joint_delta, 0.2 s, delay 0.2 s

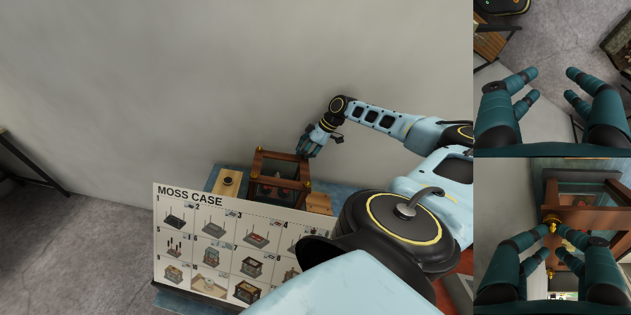R joints 81 104 -94 84 112 -69 -156, 360 -592 218, 26 22 -94, -65 76 0, 9, tips 19 -12 132, 19 13 131, -19 12 131, -19 -12 131. L joints 124 76 -123 103 -82 88 109, 444 392 297, 1 0 -100, 10 100 0, 36, tips 19 26 131, 19 -26 131, -19 -26 131, -19 26 131. Torso joints 794. Base. Head -39 44. Camera 116 -52 698, 56 -45 -70, -62 -78 0

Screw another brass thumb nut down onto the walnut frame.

R487504486514492548568499t500500500i500499500m500493500r500506500 L499494500497502499502499t500500500i500500500m500500500r500500500 B500500500
